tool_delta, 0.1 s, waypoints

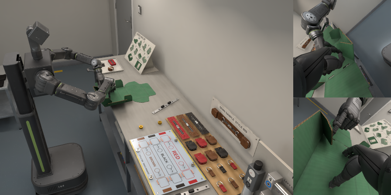R -289 1112 1719, 1 100 1, -4 -1 100, 81, tips 13 -11 103, 18 90 104, 4 89 106, -10 90 103, -24 88 86. L -381 1091 1810, 4 99 -9, -43 10 90, 0, tips 28 -66 79, 24 -95 101, 4 -34 54, -9 -31 49, -19 -31 46. Base. Camera 1947, 0 55 83, 100 -1 0

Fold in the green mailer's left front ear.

R501500510505501501500t499499499i500500500m499506500r500500500l500500500 L486551493507490498500t500500500i500501501m500500501r500500501l501500500 B500500500
